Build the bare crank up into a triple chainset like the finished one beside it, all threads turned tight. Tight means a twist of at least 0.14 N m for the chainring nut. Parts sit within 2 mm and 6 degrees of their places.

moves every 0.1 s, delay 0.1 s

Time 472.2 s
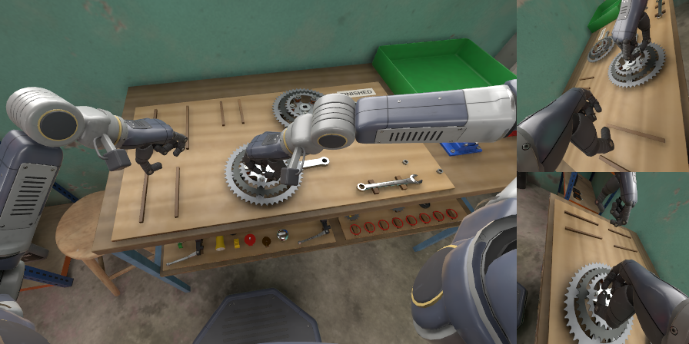C556 R502618330500600500411500546002t518533606i518557608m506543567r490541560l479541554e600544307 L448608333500600500433500426019t517477606i517429608m506456574r490460566l479461560e390601265

hold
R501500499
hold
R501500499
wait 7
R498503498500499499500
R496506496500500498500
R496505496500500498500
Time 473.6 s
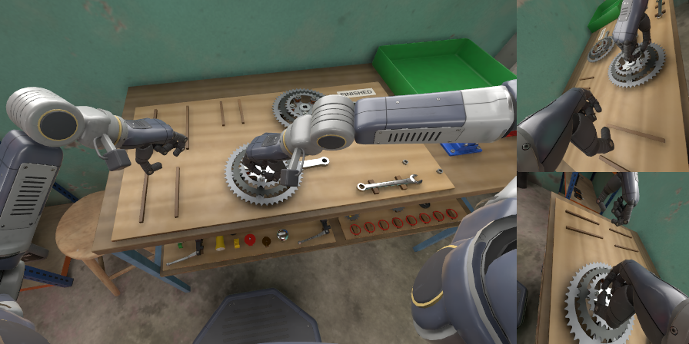C556 R501619329501600500411501546002t518533606i518557608m506543567r490541560l479541554e599545307 L448608333500600500433500426019t517477606i517429608m506456574r490460566l479461560e390601265

R497503497500500498500
R499503498t499501499
R500503499e497499502
R500502499
R500502499
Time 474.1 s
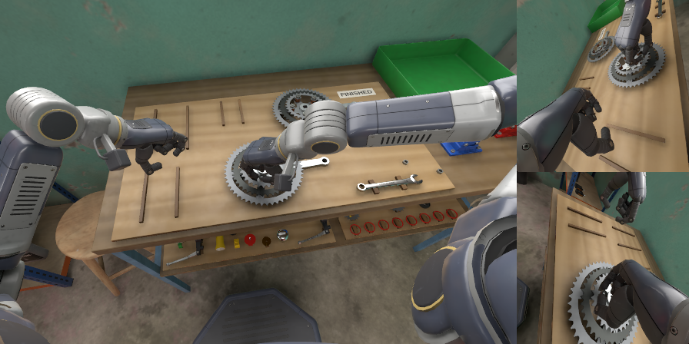C556 R501621329503600500411503546002t518533607i518557608m506543567r490541560l479541554e597545309 L448608333500600500433500426019t517477606i517429608m506456574r490460566l479461560e390601265

hold
R501501499
R501501499
R500501499
hold
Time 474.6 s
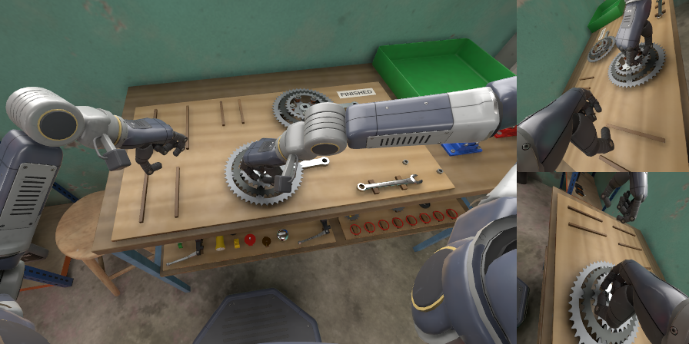C556 R501622328503600500411503546002t518533607i518557608m506543567r490541560l479541554e597545309 L448608333500600500433500426019t517477606i517429608m506456574r490460566l479461560e390601265

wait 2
Ri500498499
Rt500499500i500499500
Rt500498500i500502500
Rt500497501i500503500
Rt500495500i499507500m500500501r500500501l500500501
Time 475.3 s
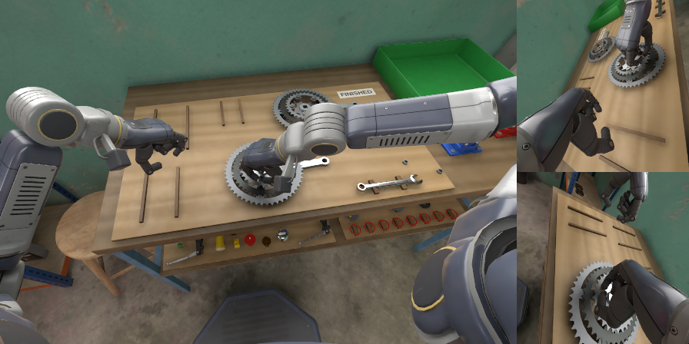C556 R501622328503600500411503546003t517533606i518557608m506543567r490541560l479541554e597546310 L448608333500600500433500426019t517477606i517429608m506456574r490460566l479461560e390601265

Ri499508500m500500504r500500502l500499502
Rm500500505l501498503
Rm500500505r500500502l501498503
R500499499r500500502l501499503
R500498499m500500502r500500502l500500502
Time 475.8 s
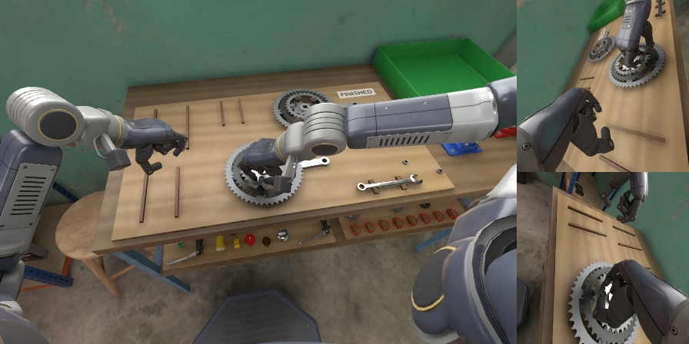C556 R501622328503600500411503546012t517528606i517566608m506543572r490541562l479539557e597546310 L448608333500600500433500426019t517477606i517429608m506456574r490460566l479461560e390601265

R500496499r500500502
R501493499r500500502l500500501
R505491500
R511490501500501500500
R521491503500503500500r500500501
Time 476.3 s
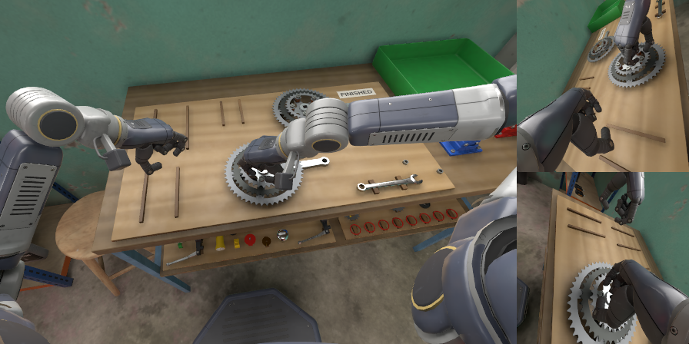C556 R501619329503600500411503546013t518528606i517567608m506543574r490541565l478539559e598544308 L448608332500600500433500426019t517477606i517429608m506456574r490460566l479461560e390601265

R531494505500504500500e525503475
R539497507500504501500e532512466
R546499508500505501500e533510459
R551500509500506500500e529505456
R551500509500506500500e523504457
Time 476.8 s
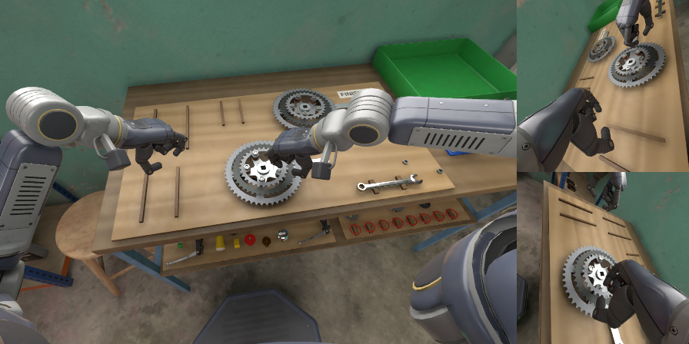C556 R519617332502600500415502552013t517528606i517567608m506543574r490540566l479539559e612545292 L448608332500600500433500426019t517477606i517429608m506456574r490460566l479461560e390601265

R551500509500506500500e519506458
R551499510500506500500e516509459
R551499510500506500500e511511464
R551500510500505500500e508510468
R551500510500505500500e506510471
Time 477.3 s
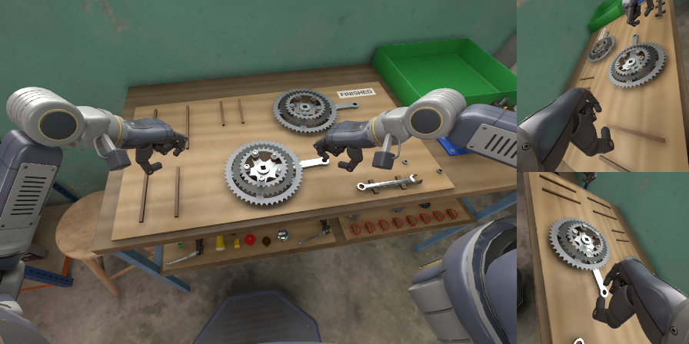C556 R548617337501600499422501562013t517528606i517567608m506543574r490540566l479539559e622550268 L448608333500600500433500426019t517477606i517429608m506456574r490460566l479461560e390601265

R551500509500506500500e504511475
R551499509500506500500e503511478
R551499509501506500500e502510484
R551501509500506500500e501508489
R550501510500506500500e500508494
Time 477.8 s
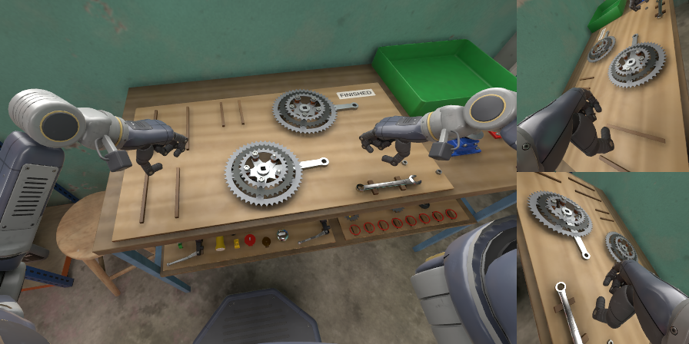C555 R576617343500600500429500570013t517528606i517567608m506543574r490540566l479539559e623557255 L448609333500600500433500426019t517477606i517429608m506456574r490460566l479461560e390602265

R545505509500505500500e500508497
R538511506500505500500
R527515504500504499500
R514516502500503499500
R505514501
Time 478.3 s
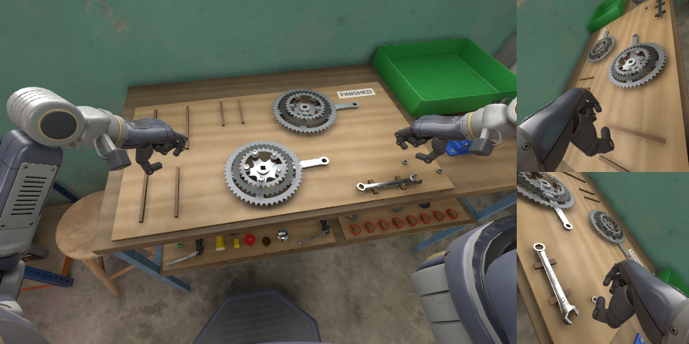C556 R599621347500600500436500577013t517528606i517567608m506543574r490540566l479539559e623562253 L448608333500600500433500426019t517477606i517429608m506456574r490460566l479461560e390601265

R502508500
R500503499
R499501499
hold
R499499499500501500500
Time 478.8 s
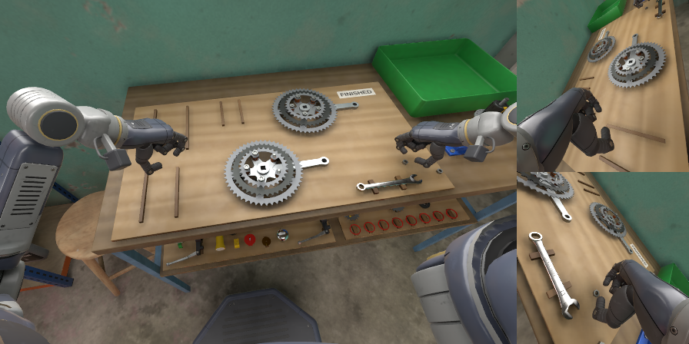C556 R601626348500600500437500578013t517528606i517567608m506543574r490540566l479539559e623565253 L448608333500600500433500426019t517477606i517429608m506456574r490460566l479461560e390601265

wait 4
R499499499
hold
hold
R497503498501499500500
R494508498
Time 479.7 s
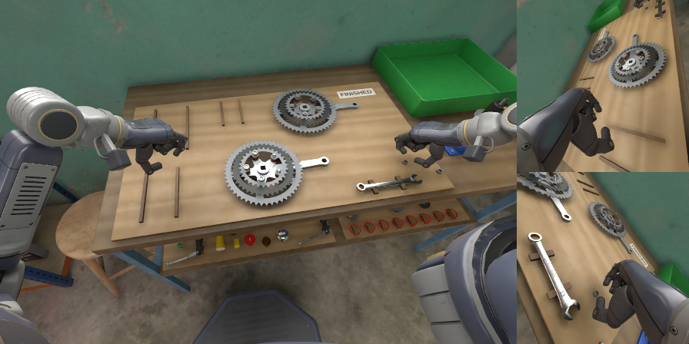C556 R600626348500600500438500578013t517528606i517567608m506543574r490540566l479539559e623564253 L448608333500600500433500426019t517477606i517429608m506456574r490460566l479461560e390601265

R495510498
R498509498e500501501
R500506499e500500502
R500503500
R500502499
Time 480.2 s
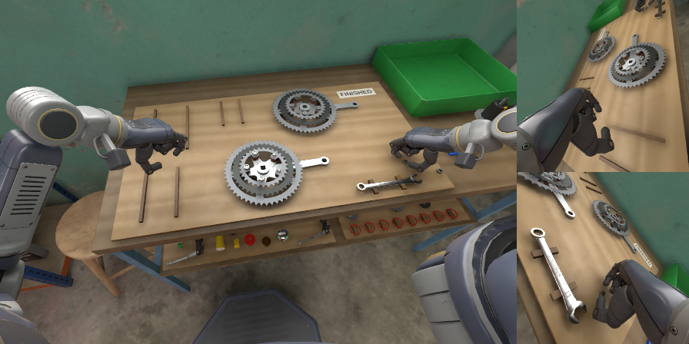C556 R599631347500600500437500578013t517528606i517567608m506543574r490540566l479539559e623566253 L448608333500600500433500426019t517477606i517429608m506456574r490460566l479461560e390601265

hold
hold
R499499499
Rt500504500i500496500
Rt500505500i500495500
Ri501495500
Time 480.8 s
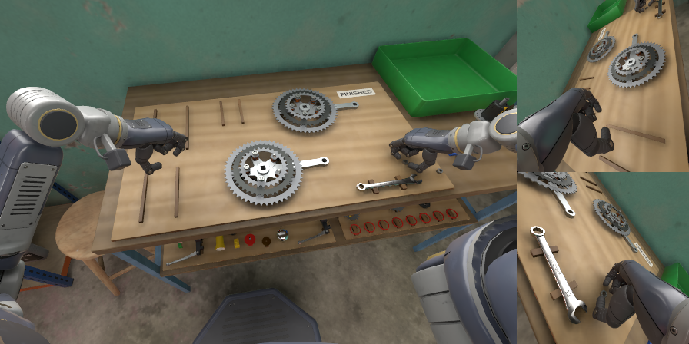C556 R599631347500600500437500578010t517529606i517565608m506543574r490540566l479539559e623567253 L448608333500600500433500426019t517477606i517429608m506456574r490460566l479461560e390601265

Ri501495500
Ri501495500
Rt500501500i500495500
Rt500502500i500495500
Rt500503500i500495500
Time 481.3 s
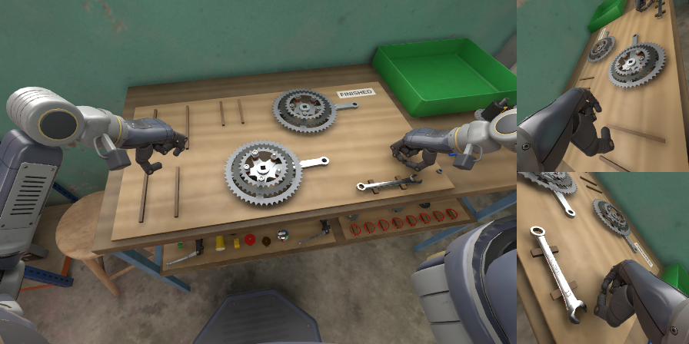C556 R599631347500600500437500578003t517533607i518557608m506543574r490540566l479539559e623567253 L448608333500600500433500426019t517477606i517429608m506456574r490460566l479461560e390601265

Rt500500499i500499499
Rt501502498i501497497m500500499r500500499l500500499
Rt501505497i501495496m500500497r500500497l501500497
Rt501506497i501494497
Rt500506497i501493497m500500497r500500497l501501497
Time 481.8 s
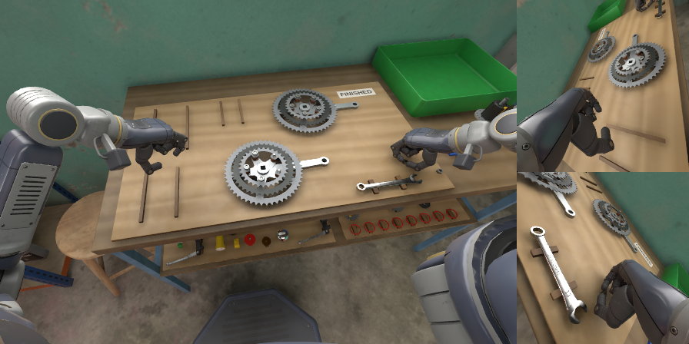C556 R599631347500600500437500578002t518533606i518557608m507543572r490540564l479539558e623567253 L448608333500600500433500426019t517477606i517429608m506456574r490460566l479461560e390601265

R499497499m500500497r500500497l501501497
R499495499m500500497
R500493499m500500497r500500497l500500498
R500491499m500500497r500501497l500500498
R499488499
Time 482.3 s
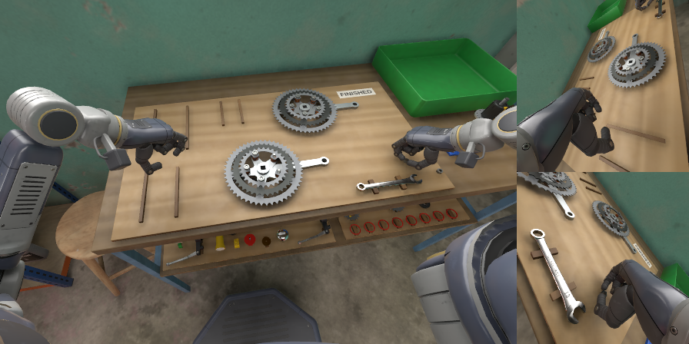C556 R599629347500600500437500578002t518533607i518557609m507543568r490540560l479540554e623566253 L448608333500600500433500426019t517477606i517429608m506456574r490460566l479461560e390601265

R497484499500499500500m500500497r500501497l500501498
R492479499500498500500
R484475499500498500500e501484504
R470478499500497500500i502493496m500501498r500501499l500501499e501482506
R457484499500496500500e501483511
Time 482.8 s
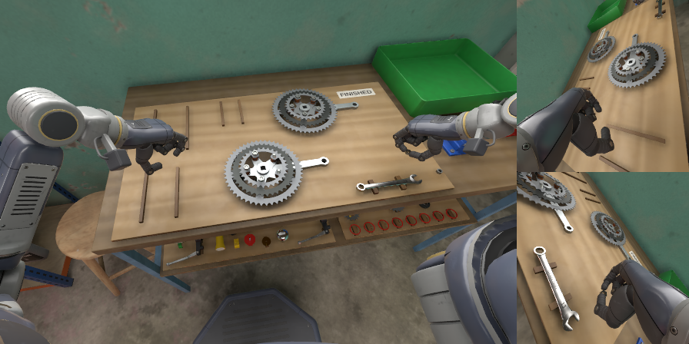C556 R594619347500600500435500576002t518533607i518557609m507543564r490541557l478541552e623561253 L448609333500600500433500426019t517477606i517429608m506456574r490460566l479461560e390601265

R451491499500496500500
R450497499500497500500
R450499499500497500500e498491522
R450499499500496500500e496489527
R450500499500496500500e495489529
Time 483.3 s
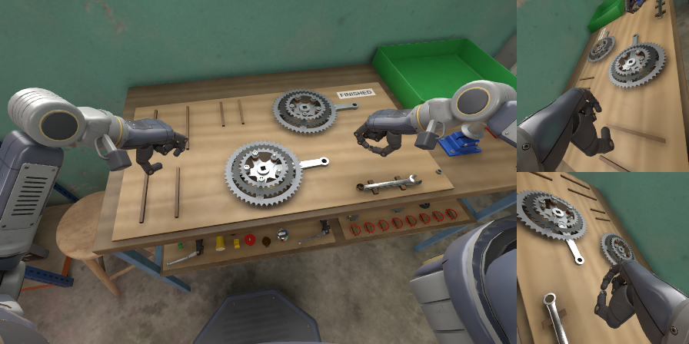C556 R567617347500600500430500571002t518534606i520557609m507544563r490542556l478541551e623555261 L448609333500600500433500426019t517477606i517429608m506456574r490460566l479461560e390602265

R450500499500496501500e492490532
R450499499500497501500
R450499498501497500500
R450499499501496500500e483489539
R451499499500496500500e478490541
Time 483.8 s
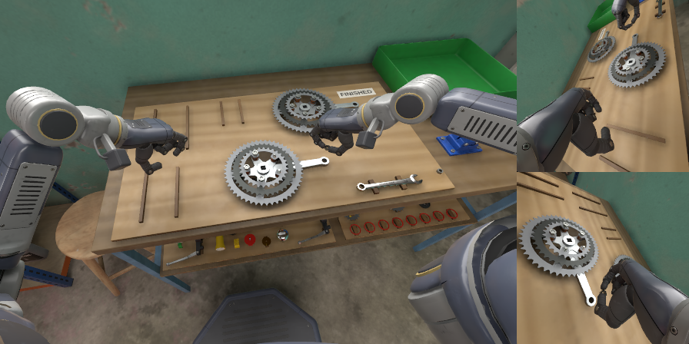C556 R540616348500600500425500566002t518534607i520557609m507544563r490542556l478541551e618548279 L448608333500600500433500426019t517477606i517429608m506456574r490460566l479461560e390601265

R450499499500497500500e475493541
R452500498500497500500e474496538
R460501499500497501500e478498530
R470502499500498501500
R481502499501499500500
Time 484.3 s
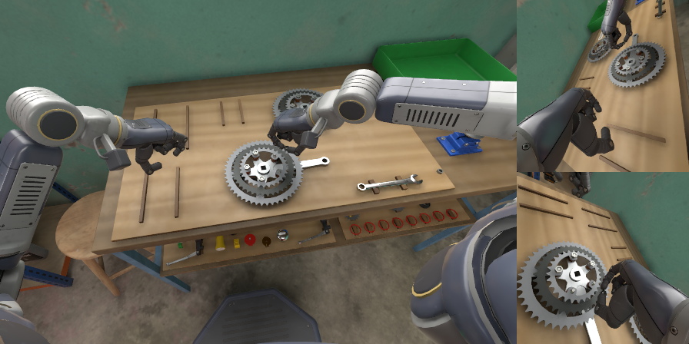C556 R515617348500600499421500561002t518534607i520557609m507544563r490542556l478541551e606544300 L448608332500600500433500426019t517477606i517429608m506456574r490460566l479461560e390601265

R490502499501499500500
hold
hold
hold
R500500499
hold
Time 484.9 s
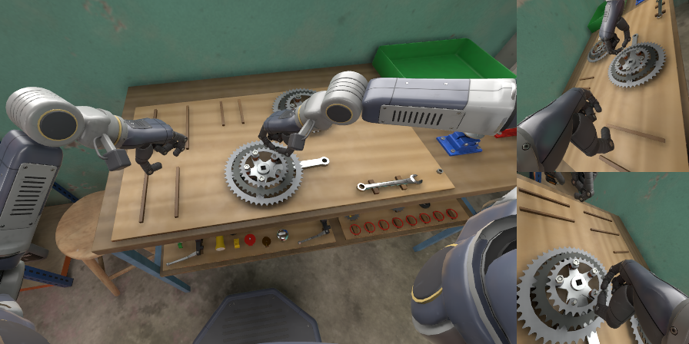C556 R511618348500600500420500560002t518534607i520557609m507544563r490542556l478541551e602544304 L448608332500600500433500426019t517477606i517429608m506456574r490460566l479461560e390601265

hold
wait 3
R498503498501500500500
R496506497502500501500
R496506497502500501500
R498504498502500500500
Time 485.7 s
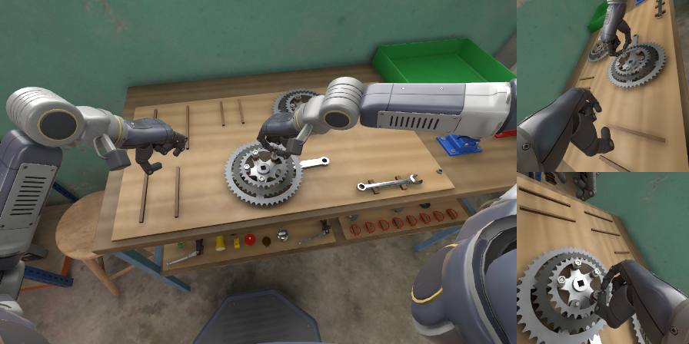C556 R510619347499600502420498560002t518534607i520557609m507544563r490542556l478541551e602545305 L448608332500600500433500426019t517477606i517429608m506456574r490460566l479461560e390601265

R499502499
R499502499
R500502499
R500502499
R501502499t501506497i500493495m500501500r499501499
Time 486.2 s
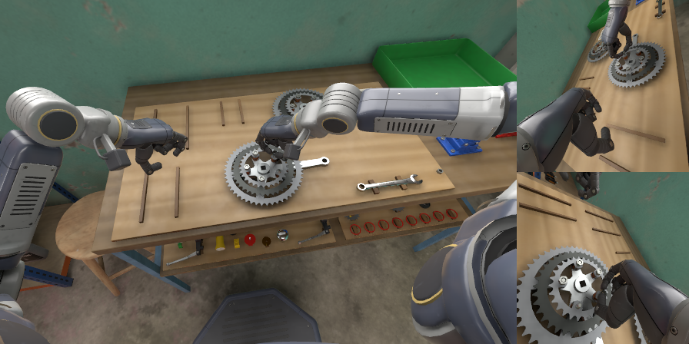C556 R509621347500600503420498560002t518534607i520557609m507544563r490542556l478541551e601547305 L448608332500600500433500426019t517477606i517429608m506456574r490460566l479461560e390601265

hold
R500501499
hold
hold
hold
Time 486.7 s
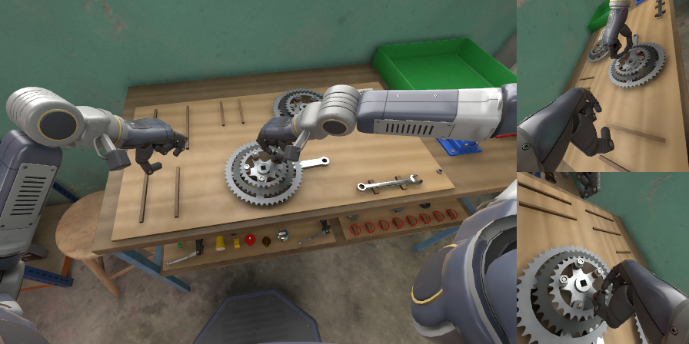C556 R509622347500600503420498560003t518533607i518557608m507545563r490543556l478541551e601547306 L448608332500600500433500426019t517477606i517429608m506456574r490460566l479461560e390601265

hold
Rt500505498i501495498
Rt500502499i500498499
Rt500499500i500501500
Rt500498500i500502500
Rt500496500i499504500
